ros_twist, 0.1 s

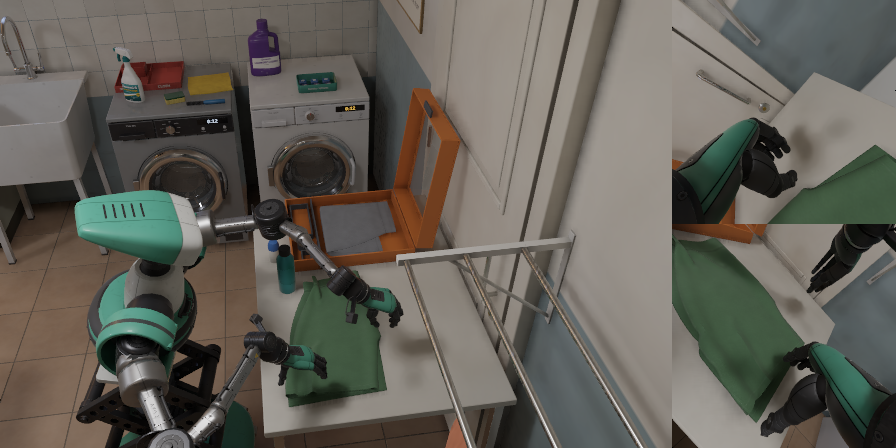R 443 -137 95, -2 -1 -100, 92 40 -2, 94, tips 15 -8 124, 21 101 126, 4 101 125, -12 101 122, -28 101 104. L 676 -5 152, 8 17 -98, -100 -3 -8, 27, tips 15 -26 124, 21 -68 125, 4 -68 125, -12 -68 121, -28 -70 109. Base. Camera 554 -1171 1418, -1 79 -62, 100 0 -1

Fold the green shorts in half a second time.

right_twist: {linear: {x: 0.000, y: 0.000, z: 0.000}, angular: {x: 0.00, y: 0.00, z: 0.00}}
right_gripper: {position: 0.094}
right_thumb: {thumb_x: 0.000, thumb_y: 0.000, thumb_z: 0.000}
right_index: {index_x: 0.000, index_y: 0.000, index_z: 0.000}
right_middle: {middle_x: 0.000, middle_y: 0.000, middle_z: 0.000}
right_ring: {ring_x: 0.000, ring_y: 0.000, ring_z: 0.000}
right_little: {little_x: 0.000, little_y: 0.000, little_z: 0.000}
left_twist: {linear: {x: 0.000, y: 0.000, z: 0.000}, angular: {x: 0.00, y: 0.00, z: 0.00}}
left_gripper: {position: 0.027}
left_thumb: {thumb_x: 0.000, thumb_y: 0.000, thumb_z: 0.000}
left_index: {index_x: 0.000, index_y: 0.000, index_z: 0.000}
left_middle: {middle_x: 0.000, middle_y: 0.000, middle_z: 0.000}
left_ring: {ring_x: 0.000, ring_y: 0.000, ring_z: 0.000}
left_little: {little_x: 0.000, little_y: 0.000, little_z: 0.000}
cmd_vel: {linear: {x: 0.000, y: 0.000}, angular: {z: 0.00}}
